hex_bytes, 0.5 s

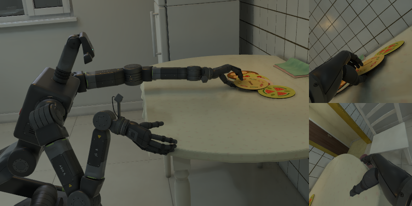R 2 532 1116, 89 24 38, 33 23 -92, 96, tips 15 -12 123, 21 106 124, 4 106 125, -13 107 122, -28 104 102. L 368 543 1669, 73 69 5, -68 73 -6, 29, tips 14 -24 125, 21 -68 125, 4 -68 125, -12 -69 122, -27 -71 109. Camera 1333, -3 35 94, 100 8 0

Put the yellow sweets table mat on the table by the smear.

8008037FA8008008000008008008008008008008008008008008008008008008008067DD80780080080092B8147F17FF800800800800800800800800800800800800
